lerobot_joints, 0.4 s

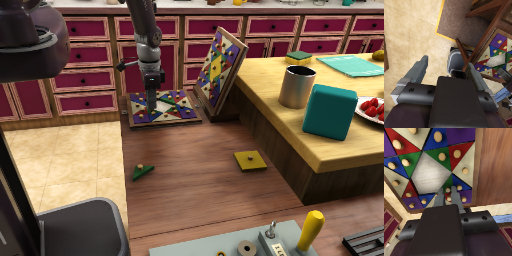R joints -28 29 68 65 -2 18 38, 370 -29 50, 1 -1 -100, -14 -99 1, 18. L joints 14 40 7 106 1 27 -14, 450 283 196, 1 0 -100, 0 -100 0, 94. Torso joints 793. Base. Camera 132 -820 502, 37 74 -55, 91 -42 5
{"right_j1.pos": -27.6, "right_j2.pos": 28.9, "right_j3.pos": 68.1, "right_j4.pos": 65.2, "right_j5.pos": -1.9, "right_j6.pos": 17.6, "right_j7.pos": 37.7, "right_grip.pos": 19, "left_j1.pos": 13.7, "left_j2.pos": 39.6, "left_j3.pos": 6.5, "left_j4.pos": 106.1, "left_j5.pos": 0.6, "left_j6.pos": 27.2, "left_j7.pos": -14.3, "left_grip.pos": 100, "t1.pos": 793.1, "forward.pos": 0.0, "left.pos": 0.0, "turn_left.pos": 0.0}

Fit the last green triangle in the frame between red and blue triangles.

{"right_j1.pos": -20.3, "right_j2.pos": 19.0, "right_j3.pos": 73.2, "right_j4.pos": 75.4, "right_j5.pos": -2.4, "right_j6.pos": 12.1, "right_j7.pos": 32.3, "right_grip.pos": 19, "left_j1.pos": 13.7, "left_j2.pos": 39.6, "left_j3.pos": 6.5, "left_j4.pos": 106.1, "left_j5.pos": 0.6, "left_j6.pos": 27.2, "left_j7.pos": -14.3, "left_grip.pos": 100, "t1.pos": 793.1, "forward.pos": -0.2, "left.pos": 0.0, "turn_left.pos": 0.0}
